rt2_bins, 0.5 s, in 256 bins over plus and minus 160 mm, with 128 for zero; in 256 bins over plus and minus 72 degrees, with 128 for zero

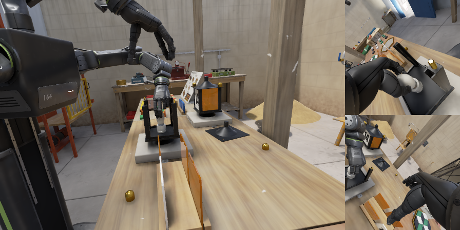R 461 -121 363, 0 0 -100, 90 43 0, 81, tips 13 -10 103, 18 89 104, 3 90 105, -11 90 102, -24 88 86. L 442 108 153, 0 2 -100, 4 100 2, 28, tips 13 -20 104, 20 -60 105, 5 -61 105, -8 -35 49, -18 -34 44. Base. Camera 529 -568 339, -5 96 -28, 100 3 -8

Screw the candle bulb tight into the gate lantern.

0 128 128 128 128 128 128 0 128 128 128 128 128 128 128 128 128 128 128 128 128 128 128 128 127 128 127 128 78 211 127 137 131 129 121 130 128 122 130 128 128 128 128 128 128 128 128 128
